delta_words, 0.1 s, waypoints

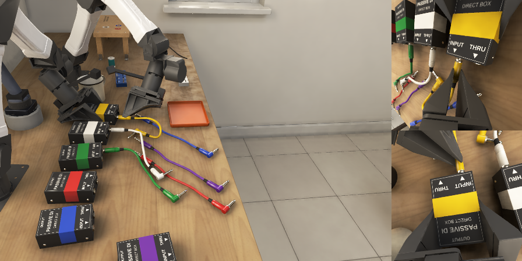R -270 525 851, 58 81 -2, -1 -1 -100, 65. L -193 517 840, -28 74 -61, -1 63 78, 12. Camera 548, 3 56 83, 100 -5 0

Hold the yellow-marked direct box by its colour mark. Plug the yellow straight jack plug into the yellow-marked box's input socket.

R right 0 tipaway 0 close 10 L left 3 tipaway 0 close 10
